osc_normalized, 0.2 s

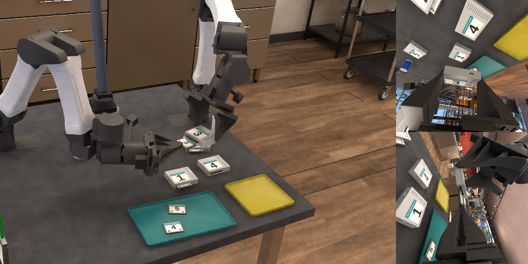R 359 83 120, 31 95 -1, 0 1 100, 2. L 340 176 131, 16 -48 -86, 94 35 -1, 69. Camera 1405 -461 857, -75 43 -51, 44 89 11

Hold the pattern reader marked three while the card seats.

[-0.003, 0.003, 0.003, 0.006, 0.004, 0.002, 1.00, -0.006, -0.001, 0.001, 0.005, 0.009, 0.006, -0.72]
